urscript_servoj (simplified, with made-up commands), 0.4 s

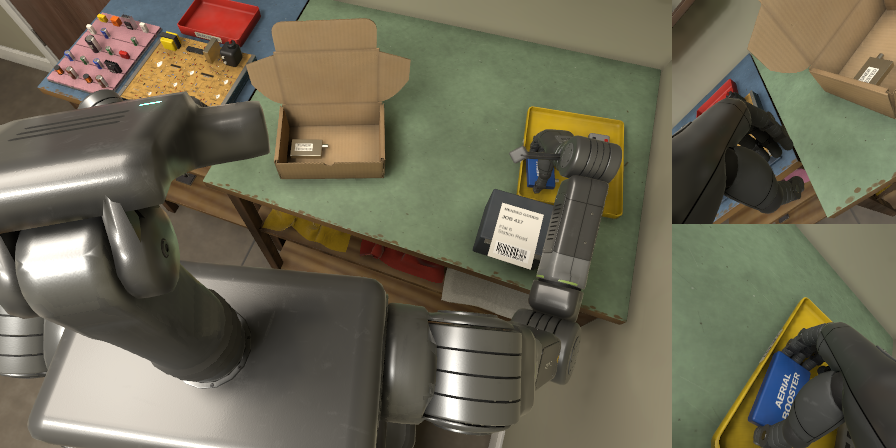R joints 17 30 12 91 32 -74 -9, 501 -439 798, 2 0 -100, 100 -3 2, 78, tips 16 -1 124, 21 92 125, 4 93 125, -12 93 122, -27 90 109. L joints 32 58 -31 123 49 -70 27, 450 244 909, 7 -2 -100, -94 34 -7, 30, tips 15 -24 124, 21 -69 125, 4 -69 125, -12 -70 122, -28 -72 110. Torso joints 289. Base. Camera -46 -140 1621, 42 12 -90, 12 -99 -7
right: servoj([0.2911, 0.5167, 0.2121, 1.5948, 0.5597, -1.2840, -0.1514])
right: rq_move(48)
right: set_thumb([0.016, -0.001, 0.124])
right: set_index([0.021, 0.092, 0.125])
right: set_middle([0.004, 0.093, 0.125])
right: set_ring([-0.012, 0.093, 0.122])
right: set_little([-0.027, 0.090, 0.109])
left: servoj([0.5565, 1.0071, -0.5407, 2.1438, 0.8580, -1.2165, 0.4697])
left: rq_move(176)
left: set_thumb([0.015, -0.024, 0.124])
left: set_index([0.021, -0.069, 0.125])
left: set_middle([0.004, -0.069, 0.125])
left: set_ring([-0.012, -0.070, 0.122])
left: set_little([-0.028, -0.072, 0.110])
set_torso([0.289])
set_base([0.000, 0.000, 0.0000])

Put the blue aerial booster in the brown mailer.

right: servoj([0.3498, 0.5451, 0.2310, 1.6750, 0.5722, -1.4242, -0.1174])
right: rq_move(90)
right: set_thumb([0.016, 0.028, 0.123])
right: set_index([0.021, 0.078, 0.126])
right: set_middle([0.004, 0.087, 0.125])
right: set_ring([-0.012, 0.089, 0.121])
right: set_little([-0.027, 0.089, 0.109])
left: servoj([0.5578, 1.0080, -0.5397, 2.1451, 0.8595, -1.2179, 0.4701])
set_base([0.000, 0.000, 0.0001])
